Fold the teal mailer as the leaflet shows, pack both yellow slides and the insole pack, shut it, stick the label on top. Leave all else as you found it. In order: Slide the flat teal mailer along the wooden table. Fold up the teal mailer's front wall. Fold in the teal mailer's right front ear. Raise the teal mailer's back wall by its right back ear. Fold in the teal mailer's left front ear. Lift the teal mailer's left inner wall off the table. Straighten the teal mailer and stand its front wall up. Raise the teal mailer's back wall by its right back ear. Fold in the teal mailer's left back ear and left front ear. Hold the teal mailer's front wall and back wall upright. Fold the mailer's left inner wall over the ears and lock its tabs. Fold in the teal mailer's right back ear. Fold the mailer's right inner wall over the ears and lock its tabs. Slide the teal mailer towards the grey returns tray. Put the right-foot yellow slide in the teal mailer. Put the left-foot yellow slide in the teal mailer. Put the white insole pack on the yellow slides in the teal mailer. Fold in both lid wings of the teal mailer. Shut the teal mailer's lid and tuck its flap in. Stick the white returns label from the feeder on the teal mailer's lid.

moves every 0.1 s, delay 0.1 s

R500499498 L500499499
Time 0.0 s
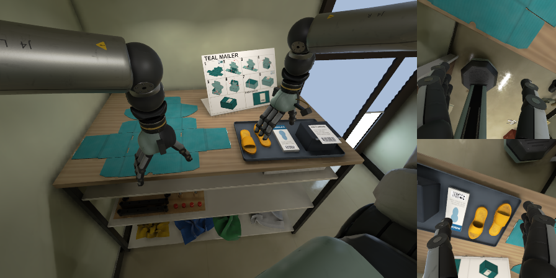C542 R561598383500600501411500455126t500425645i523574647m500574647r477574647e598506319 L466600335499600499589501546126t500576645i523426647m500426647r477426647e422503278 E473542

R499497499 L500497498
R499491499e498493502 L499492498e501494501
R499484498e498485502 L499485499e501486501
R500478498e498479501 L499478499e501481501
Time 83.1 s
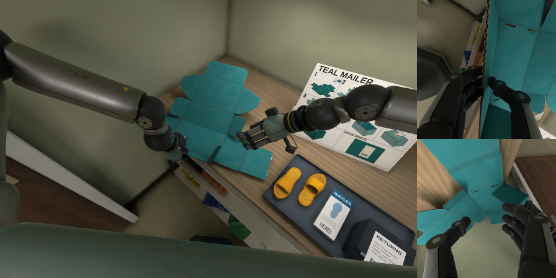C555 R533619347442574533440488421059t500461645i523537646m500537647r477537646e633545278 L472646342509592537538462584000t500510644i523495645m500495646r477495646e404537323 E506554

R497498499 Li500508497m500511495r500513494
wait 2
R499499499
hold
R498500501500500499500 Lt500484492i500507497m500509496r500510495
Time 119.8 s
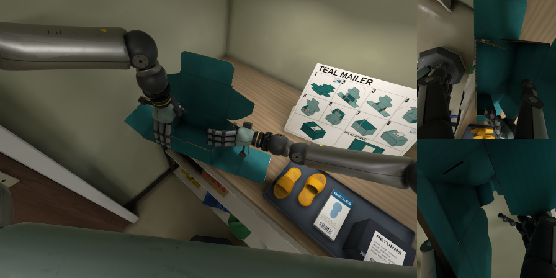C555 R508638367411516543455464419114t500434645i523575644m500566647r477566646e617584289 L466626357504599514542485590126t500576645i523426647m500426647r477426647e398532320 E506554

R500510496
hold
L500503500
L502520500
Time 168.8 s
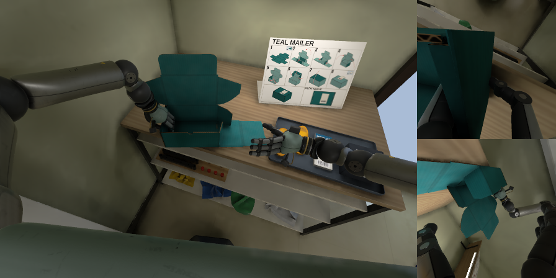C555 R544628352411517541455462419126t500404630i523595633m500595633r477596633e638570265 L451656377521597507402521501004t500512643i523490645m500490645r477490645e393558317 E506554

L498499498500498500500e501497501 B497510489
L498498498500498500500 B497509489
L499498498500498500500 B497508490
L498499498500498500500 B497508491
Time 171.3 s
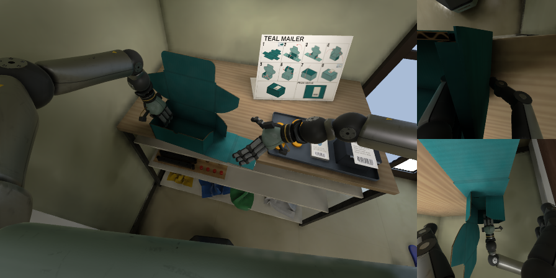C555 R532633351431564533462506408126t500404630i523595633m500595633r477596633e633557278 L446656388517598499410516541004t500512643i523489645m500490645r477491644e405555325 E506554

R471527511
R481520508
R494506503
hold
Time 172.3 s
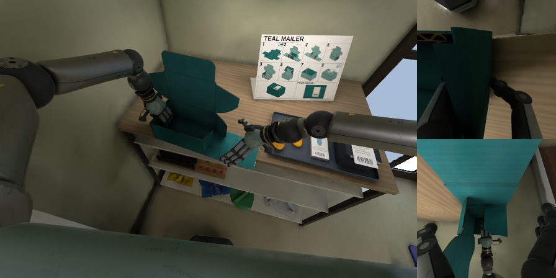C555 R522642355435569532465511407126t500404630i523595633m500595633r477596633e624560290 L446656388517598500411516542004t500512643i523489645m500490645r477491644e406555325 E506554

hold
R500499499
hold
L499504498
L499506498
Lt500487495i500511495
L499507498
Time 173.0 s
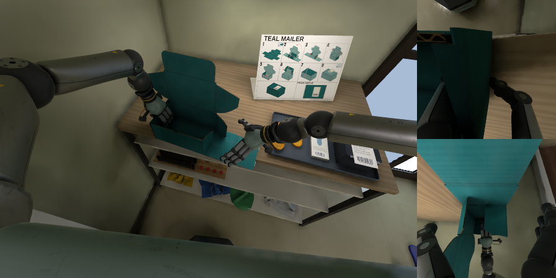C555 R522642356435569532465511407126t500404630i523595633m500595633r477596633e624561290 L446656388517598500411516542004t500512643i523489645m500490645r477491644e405555325 E506554

L499508498
hold
hold
L499508498
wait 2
R492509508500499499500
R484518515t500500501i500499500m500498501r500498501
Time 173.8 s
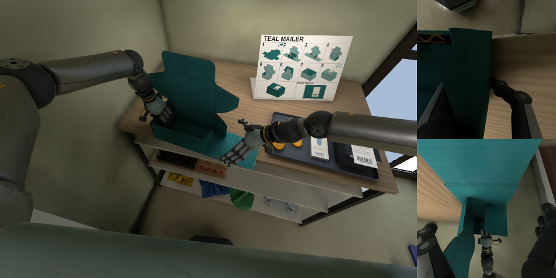C554 R522642356435569532465511407126t500404630i523595633m500595633r477596633e624561291 L446656389518598500411516542004t500512643i523489645m500490644r477491644e406555326 E506554

R481522518500498500500t500504504i500495503m500495504r500495503
R484519515500498500500m500495504 Lt500481490i500508497m500508497r500507497
R491510508t500507505i500495503m500495503r500495503
R498501502t500507505i500495504m500496503r500495504
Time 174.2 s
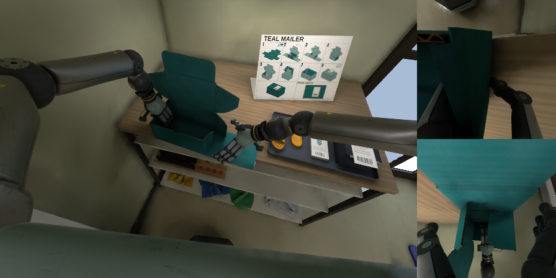C555 R515650362434569530468511406126t500406633i523592635m500591636r477592635e616566298 L446656388518598500411516542004t500511643i523489645m500490645r477491644e406555326 E506554

R503497500501500500500t500509506i500492505m500494504r500492505
R503497499t500510507i500490507m500491506r500490507
R502498499501499499500t500511507i500489507m500489507r500488507
R501498499t500511507i500489507m500488507r500489507
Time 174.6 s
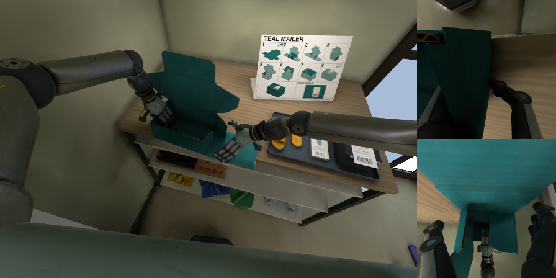C555 R515650363434569531468511406126t500414638i523585640m500585640r477585640e616566298 L445656389518598500411516542004t500510642i523488645m500489645r477490644e406555326 E506554

R501497499t500502501i500499500m500498500r500499500
R501498499501499500500t500510504i500495502m500495502r500496502
R501498500t500501500m500498501r500499501
R501498499t500503502i500494502m500496502r500495502
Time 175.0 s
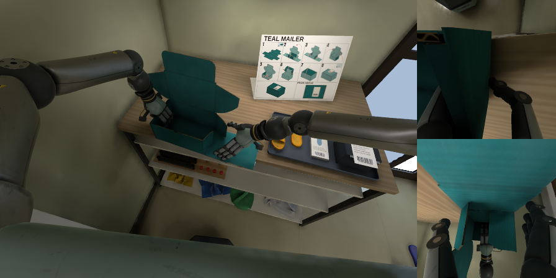C555 R516650363434569531469513406126t500422643i523577644m500577645r477577644e616565298 L446656389518598500411516542004t500510642i523488645m500489645r477490644e406555326 E506554

Rt500504500i500492501m500493501r500492501
R500498499501499499500t500508501i500490501m500491501r500489501
Rt500510500i500489500m500489500r500489500
R499499500t500508500i500489500m500489500r500489500
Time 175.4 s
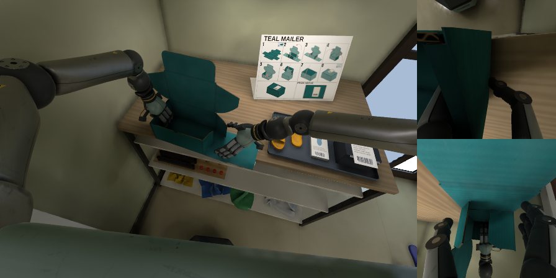C555 R516649362434569531470514406123t500428645i523568647m500569647r477568647e617565297 L446656389518598500411516542004t500510642i523488645m500489645r477490644e406555326 E506554

R498500501501499500500t500509500i500496500m500496500r500495500
Rt500508500i500496500m500496500r500495500
R498500500501499500500t500502501
R498500500t500507502i500492501m500492501r500493501
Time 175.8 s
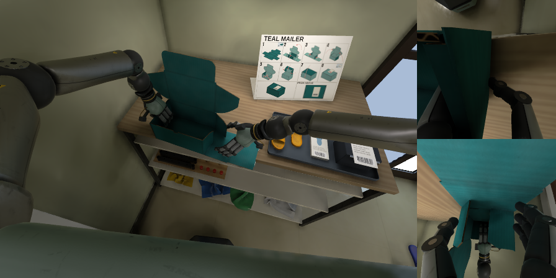C555 R516649363434569531471515405105t500438645i523559647m500560647r477559647e616565298 L446656388518598500411516542004t500510642i523488645m500489645r477490644e406555326 E506554

R498500501501499499500t500498499i500498500m500498500r500498500
Rt500502499i500496500m500496500r500496500e496497504
R498499501501499500500t500504498i500495499m500495499r500494499
R497499501501498500500t500508500i500496500m500491500r500496500
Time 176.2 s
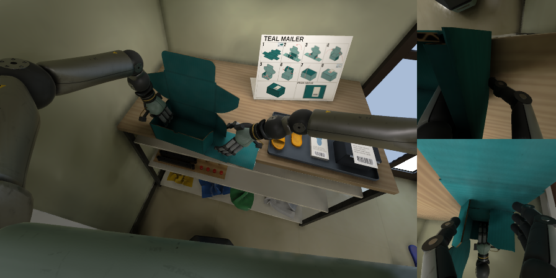C555 R515649363435569531473516405098t500440646i523555647m500556647r477555647e616564298 L446656388518598500411516542004t500510642i523488645m500489645r477490644e406555326 E506554

R497500501501498499500t500510500i500495500m500496500r500495500
R497500502502499499500t500511500i500494500m500495500r500494500
R496500502502499499500t500509500i500491500m500493500r500491500
R495500501t500495500i500489500m500490500r500489500
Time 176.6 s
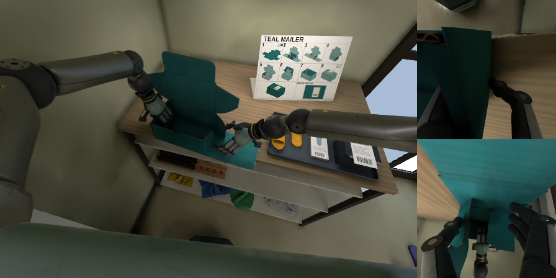C555 R514649364434569531475519405083t500448645i523549647m500549647r477549647e615564299 L446657388518598500411516542004t500510642i523488645m500489645r477490644e406555326 E506554

R494499502501498499500i500489500m500489500r500490500
R493499503502497499500t500502500i500499500m500499500r500499500
R493499503503497499500t500516500i500498500m500498500r500498500
R492500503t500520499i500498500m500498500r500498500
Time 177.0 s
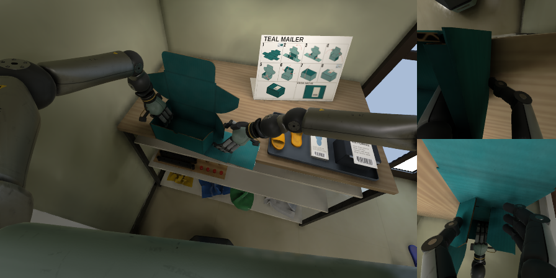C555 R512649365434569530478521405076t500446645i523538647m500539647r477538647e613564301 L446657388518598500411516542004t500510642i523488645m500489645r477490644e406555326 E506554

R489500504502498499500t500511500i500499500m500500499r500499500
R486500505502498499500t500512498i500493499m500493499r500493499
R481500508502498500500t500511498i500493499m500492499r500493499
R475500510t500501500i500501500m500499501r500500501
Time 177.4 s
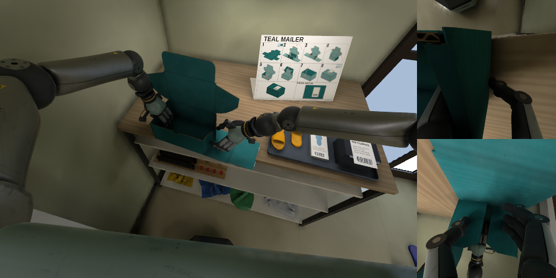C555 R508649367434569531481525405059t500461645i523537647m500538646r477537647e609565303 L445657388518598500411516542004t500510642i523488645m500489645r477490644e406555326 E506554

R473500510499500500500t500497501i500503501m500502501r500503501
R474500510498502500500t500495501i500503501m500502501r500503501e476501515 Lt500483492r500508497
R480500508498502501500t500492501i500504500m500504500r500505500
R486499505498502501500t500495501i500501500m500501500r500503500
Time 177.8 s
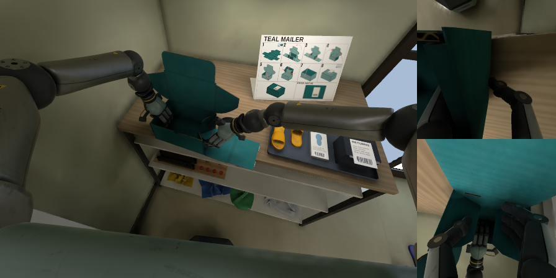C555 R497649371434569531481524405054t500464645i523536647m500536647r477536647e601566309 L446656388518598500411516542004t500510642i523488645m500489645r477490644e406555326 E506554

R491499504498503501500t500492500i500504500m500504500r500506500
R491500503498503501500t500489500i500506500m500507500r500509500
R492500502t500485499i500509500m500510500r500514499
R494500502499502500500t500482499i500511500m500512500r500517499
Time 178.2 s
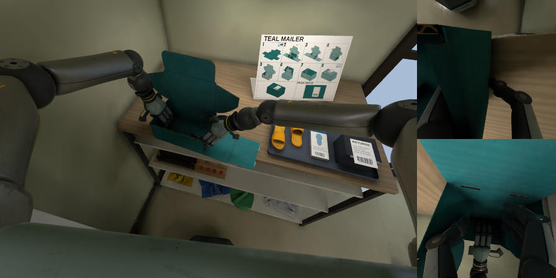C555 R492649373434569531477520405064t500458645i523540647m500539647r477540647e597567311 L445656388518598500411516542004t500510642i523488645m500489645r477490644e406555325 E506554

R496500502498502500500t500482498i500510500m500510500r500517498
R496500501t500485498r500513498
R497500500499501501500t500490498
Rr500505499
